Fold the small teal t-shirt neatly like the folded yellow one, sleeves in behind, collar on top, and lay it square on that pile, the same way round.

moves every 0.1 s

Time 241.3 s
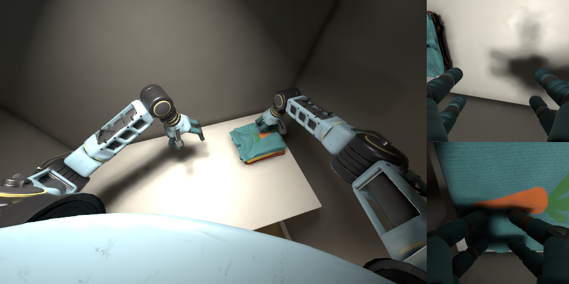C560 R559664363495599516405500470024t519480631i519520631m481520631r481481631e576582284 L475637331525597507407526474079t519548632i519453632m481453632r481548631e405602278

R500503499t499499501
R500503498
R500504498
Rr500499500
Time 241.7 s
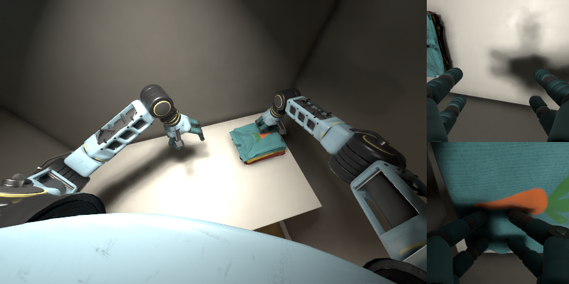C560 R559664364495599516405500470023t518480631i519519631m481520631r481481631e576583284 L475637331525597507407526474079t519548632i519453632m481453632r481548631e405602278

hold
hold
Ri500503500
Rt501499500i500503501r500499501
hold
Ri500504501
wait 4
Ri500504502
R500501499
R501498499t500498501
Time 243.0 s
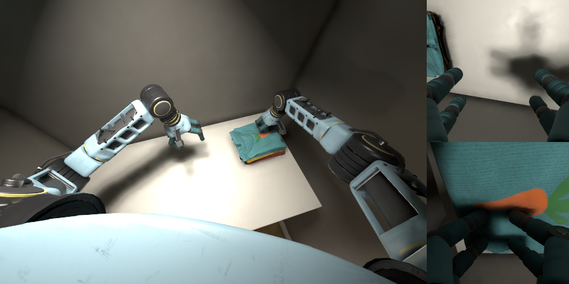C560 R559664364495599516405500470023t519480631i519520631m481520631r481480631e575583284 L475637331525597507407526474079t519548632i519453632m481453632r481548631e405602278

R500495499
R501493499
R500492498
R500491498i500503501r500500499
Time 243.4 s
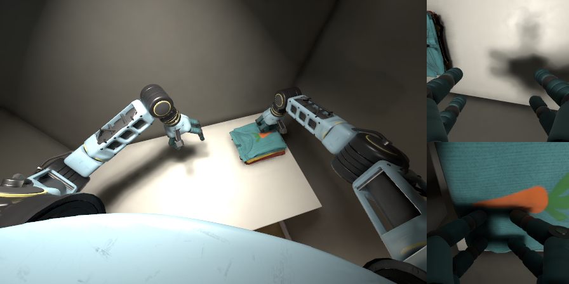C560 R559663363495599516405500470026t519479632i519521632m481520631r481479632e577582284 L475636331525597507407526474079t519548632i519453632m481453632r481548631e405602278

R500491498e506494501
R500491499t500500499i500501500
R500491499t500501499i500498499
R501490499i500497499
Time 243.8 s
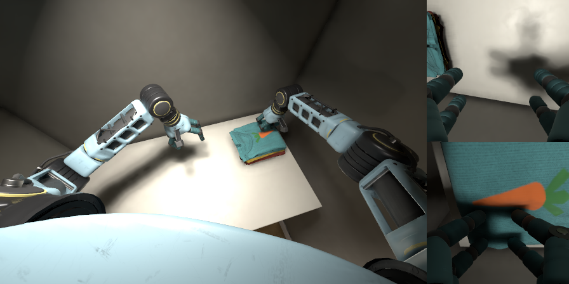C560 R559660364495599516405500470027t519479631i519523632m481520631r481480631e579580284 L475636331525597507407526474079t519548632i519453632m481453632r481548631e405602278

R500491498
R500490498
R500491498
R500490498
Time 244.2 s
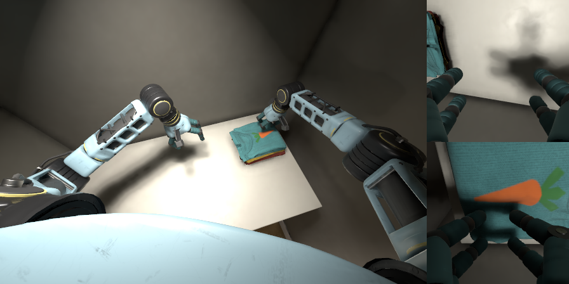C560 R559657363495599516405500470025t519480631i519520631m481520631r481480631e581579284 L475636331525597507407526474079t519548632i519453632m481452632r481548631e405602278

R500490499
R500489501
R500488503
R500487503
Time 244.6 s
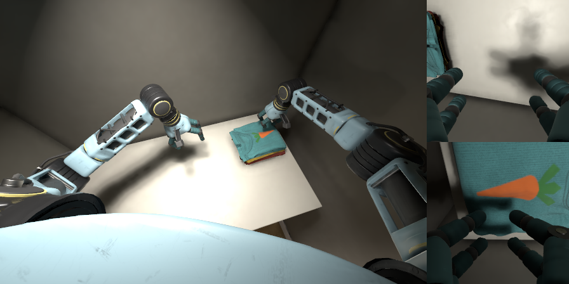C560 R559653364495599516405500470025t519480631i519520631m481520631r481480631e582578284 L475636331525597507407526474079t519548632i519453632m481453632r481548631e405602278

R500486503
R500486503
R500489503
R499493501
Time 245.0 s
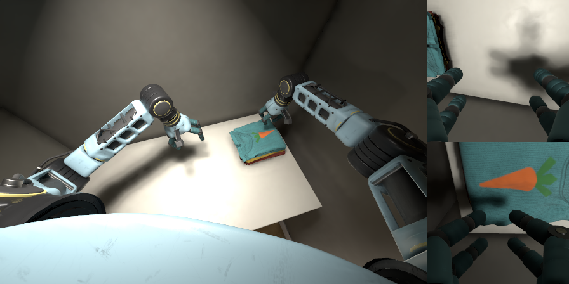C560 R559649365495599516405500470025t519480631i519520631m481520631r481480631e582576285 L475636331525597507407526474079t519548632i519453632m481453632r481548631e405602278

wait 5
R501499498
hold
hold
hold
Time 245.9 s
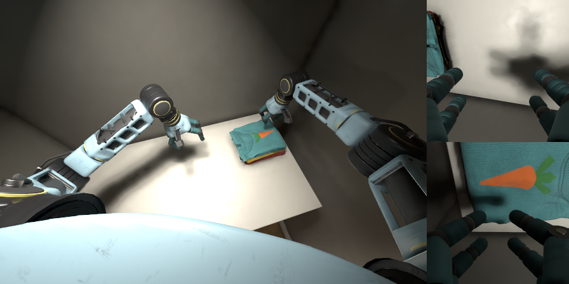C560 R559649366495599516405500470025t519480631i519520631m481520631r481480631e582576285 L475636331525597507407526474079t519548632i519453632m481453632r481548631e405602278

R503499493499500500500
R505499487498500499500
R507499481497500499500
R508500478496500499500
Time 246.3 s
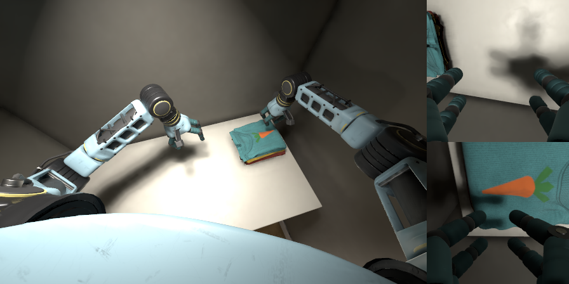C560 R560648363496599515405500470025t519480631i519520631m481520631r481480631e585576283 L475636331525597507407526474079t519548632i519453632m481453632r481548631e405602278

R509502476495500499500
R509504476495500499500
R509507477495500498500
R508510479495500498500
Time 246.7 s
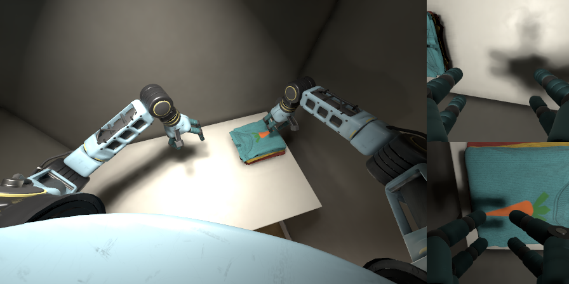C560 R563650354497600509405500470025t519480631i519520631m481520631r481480631e591577280 L475636331525597507407526474079t519548632i519453632m481453632r481548631e405602278

R506512482496500499500
R505512485497500499500
R503510490498500500500
R502507494
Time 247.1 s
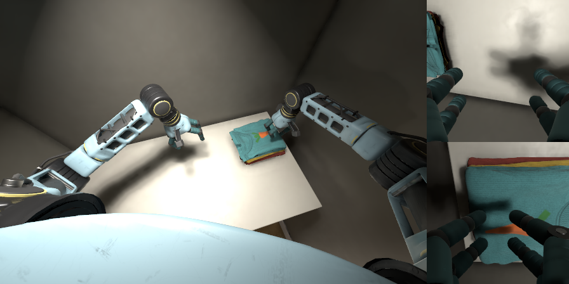C560 R565654350498600506405500470025t519480631i519520631m481520631r481480631e592578278 L475636331525597507407526474079t519548632i519453632m481453632r481548631e405602278

R501506497
R500507498
R500508499
R500508499
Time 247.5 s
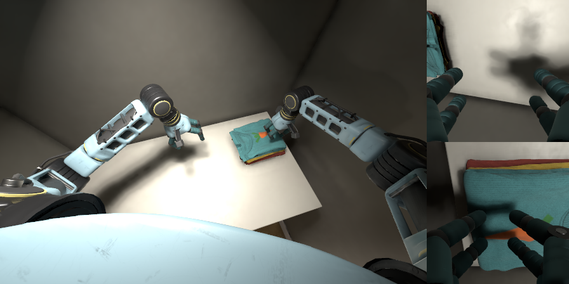C560 R565657350498600505405500470025t519480631i519520631m481520631r481480631e592579278 L475636331525597507407526474079t519548632i519453632m481453632r481548631e405602278

R500508499
R500508499
R500509499
R500509499
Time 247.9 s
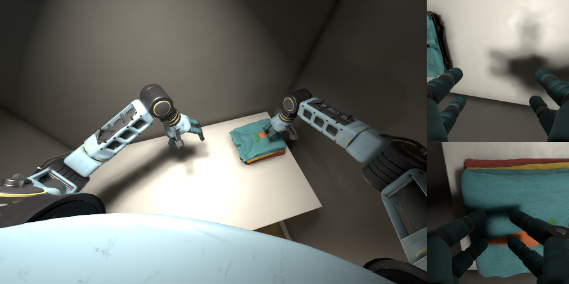C560 R565660350498600505405500470025t519480631i519520631m481520631r481480631e590581278 L475636331525597507407526474079t519548632i519453632m481453632r481548631e405602278

R500509499
R500509499
R499508498
R500507498
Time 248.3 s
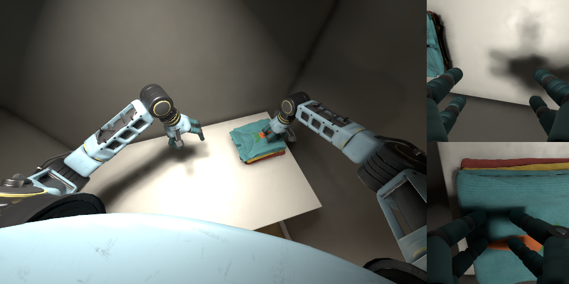C560 R565663350498600505405500470025t519480631i519520631m481520631r481480631e589582278 L475636331525597507407526474079t519548632i519453632m481453632r481548631e405602278

R500506499
R500505499
hold
hold
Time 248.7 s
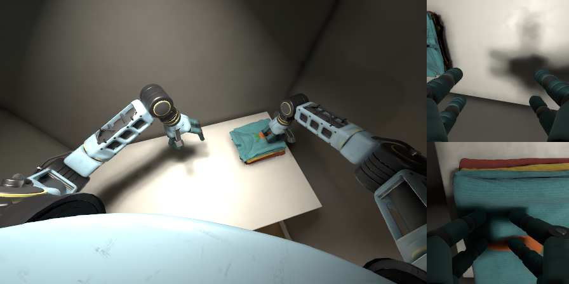C560 R565664350498600505405500470024t519480631i519520631m481520631r481480631e588583278 L475636331525597507407526474079t519548632i519453632m481453632r481548631e405602278

hold
hold
Rr500500501
Ri500500499
hold
hold
Rt500501501m500501501
hold
hold
Ri500500501
Rt500500499
Rm500501500
hold
hold
hold
hold
Rt499500500
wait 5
Rt501500501r500500499
Rm500502500
hold
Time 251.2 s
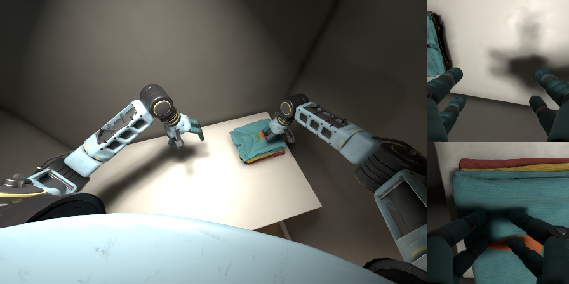C560 R565664350498600505405500470024t519480631i519520631m481520631r481480631e588583278 L475636331525597507407526474079t519548632i519453632m481453632r481548631e405602278

hold
Rm500501500
Rt500500499r500500501
hold
R500498499i500500499
R500495499
R500492499t500499500
R500490499e503493502
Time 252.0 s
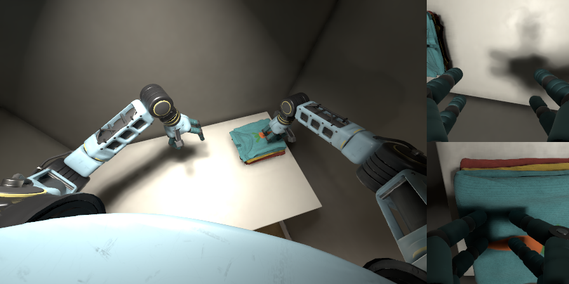C560 R565663350498600505405500470024t519480631i519520630m481521631r481480631e588582278 L475636331525597507407526474079t519548632i519453632m481453632r481548631e405602278

R500490499
R501490499i500500501m500499500
R500491498t500501500m500499500
R500490498
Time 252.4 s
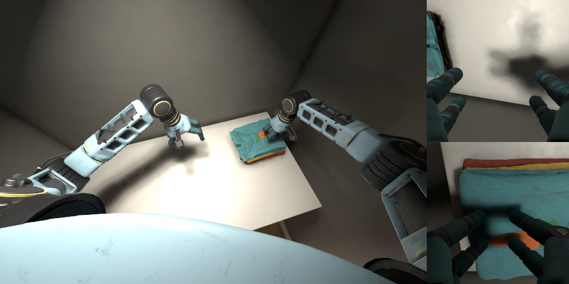C560 R565661350498600505405500470025t519479631i519520631m481520631r481480631e590580278 L475636331525597507407526474079t519548632i519453632m481453632r481548631e405602278

R500490499
R500490499
R500490499
R500490498
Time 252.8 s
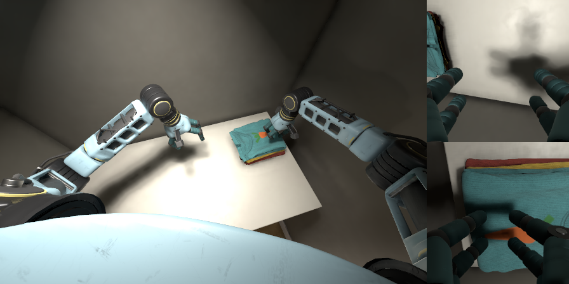C560 R565657350498600505405500470024t519480631i519520631m481520631r481480631e591579278 L475636331525597507407526474079t519548632i519453632m481453632r481548631e405602278

R500490498
R500490498t500497500i500503500m500503500r500497500
R500488495
R500485490499501500500t500495500i500504500m500505500r500495500
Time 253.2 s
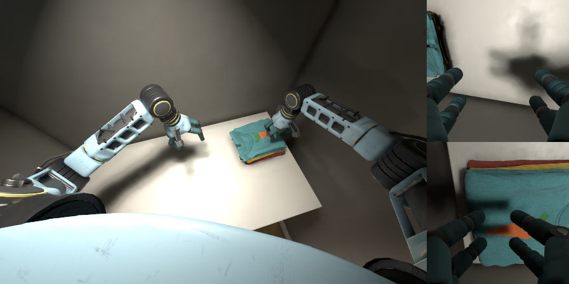C560 R565654349498600505405500470028t519478631i519522631m481522631r481478631e593578278 L475636331525597507407526474079t519548632i519453632m481453632r481548631e405602278

R500482484499502499500t500496500i500504500m500504500r500496500
R500479480t500496500i500504500m500505500r500495500
R499479477499502500500t500496500i500505500m500504500r500495500
R499479475499502500500t500496500i500505500m500504500r500495500
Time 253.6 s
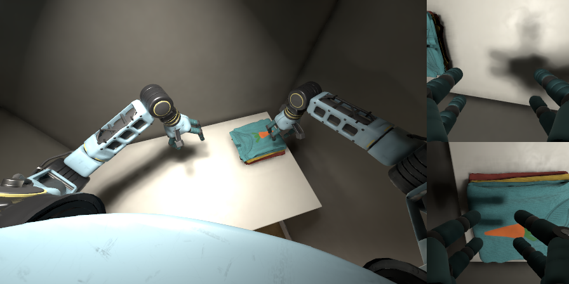C560 R565647343499600505404500472038t519473631i519527631m481527631r481473631e599576274 L475636331525597507407526474079t519548632i519453632m481453632r481548631e405602278

R498480472498503500500t500495500i500505500m500505500r500495500
R498482469t500496500i500504500
R497485466498503500500t500495500i500505500m500506500r500495500
R496488463t500496500i500505500
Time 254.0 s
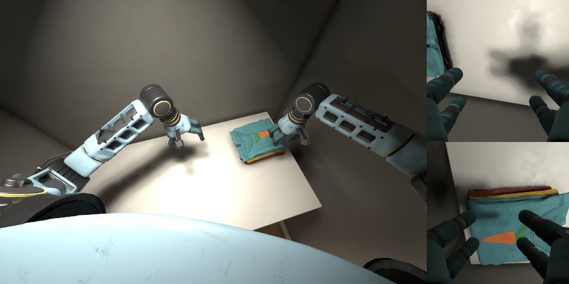C560 R564641333499600504403500475048t519468631i519532631m481532631r481468631e605574269 L475636331525597507407526474079t519548632i519453632m481453632r481548631e405602278

R496492461498502500500t500495500i500506500m500506500r500494500
R495494460498502500500t500496500e516495481
R495497459498502500500t500495500i500506500m500506500r500494500e514495482
R494499459498503500500t500496500
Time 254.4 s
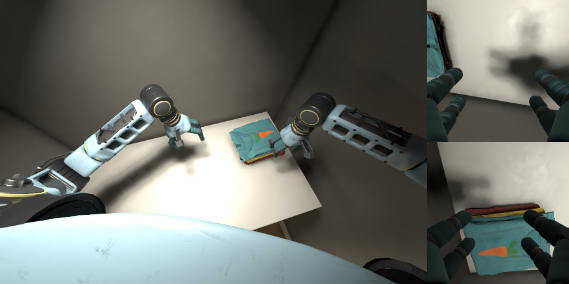C560 R562639320500600502403500477059t519462631i519538631m481537631r481463631e611572262 L475636331525597507407526474079t519548632i519453632m481453632r481548631e405602278

R494501459t500494500i500506500m500506500r500494500
R494503460499502500500
R494503462499502500500t500494500i500506500m500506500r500494500
R495504465499502500500
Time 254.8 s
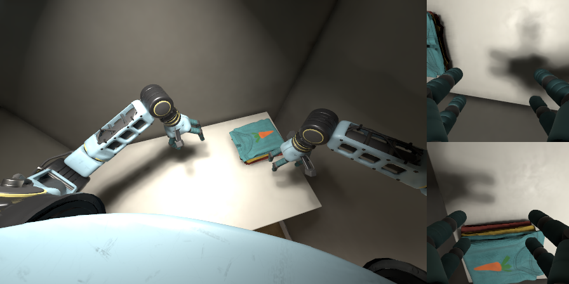C560 R560640307500600502402500480071t519456631i519543632m481543631r481457632e615572255 L475637331525597507407526474079t519548632i519453632m481453632r481548631e405602278

R495504468498502500500t500495500i500506500m500506500r500494500
R495503472
R496502480
hold
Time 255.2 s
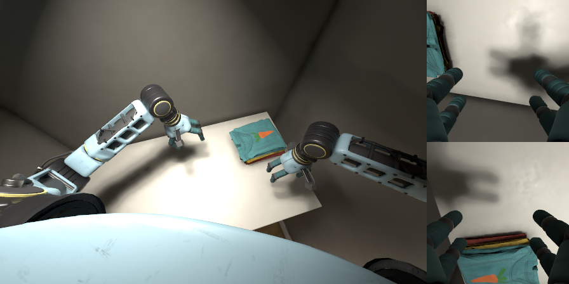C560 R559641299500600500402500481079t519453631i519547632m481547631r481453632e617572251 L475637331525597507407526474079t519548632i519453632m481453632r481548631e405602278

hold
hold
hold
hold
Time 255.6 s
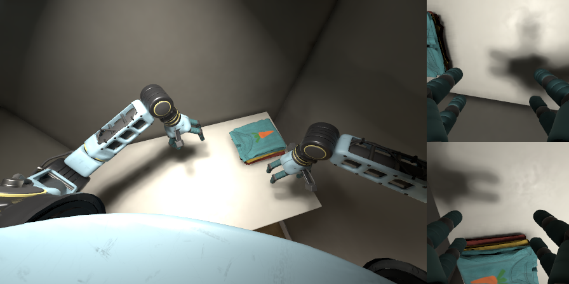C560 R559641299500600500402500481079t519452631i519548632m481548631r481452632e617572251 L475637331525597507407526474079t519548632i519453632m481453632r481548631e405602278

hold
hold
hold
hold
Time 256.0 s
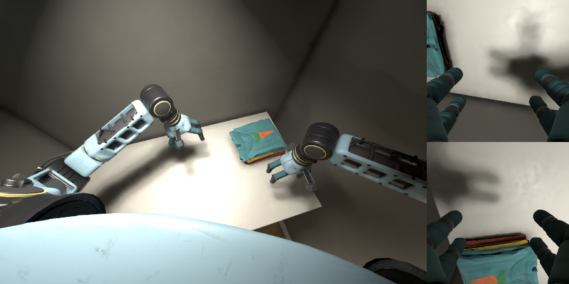C560 R559641299500600500402500481079t519452631i519548632m481548631r481452632e617572251 L475637331525597507407526474079t519548632i519453632m481453632r481548631e405602278

done
